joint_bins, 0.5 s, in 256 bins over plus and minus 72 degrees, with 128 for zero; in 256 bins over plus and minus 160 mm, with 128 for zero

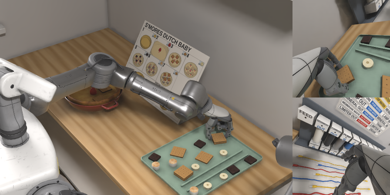R joints 64 71 -38 82 -115 80 -145, 714 -410 237, 0 0 -100, 97 -26 0, 104, tips 9 -10 133, 25 112 135, 7 113 135, -11 113 131. L joints 76 41 -86 77 59 -43 50, 819 137 23, 0 0 -100, -95 30 0, 30, tips 13 -17 133, 17 -80 135, 7 -47 76, -11 -43 68. Torso joints 688. Base. Camera -81 -942 1163, 39 72 -57, 87 -48 -1

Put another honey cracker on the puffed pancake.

128 128 128 128 128 128 128 255 128 128 128 128 128 128 128 128 128 128 128 128 130 130 129 130 130 126 127 36 128 128 128 128 128 128 128 128 124 128 127 125 128 128 128 128
